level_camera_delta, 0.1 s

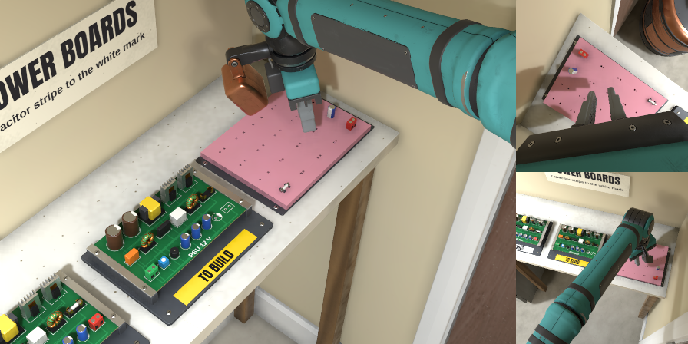R 99 824 888, 21 98 3, 15 0 -99, 22. Camera 873, 2 73 68, 100 -3 0

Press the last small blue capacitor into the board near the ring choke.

R531506538504442492500
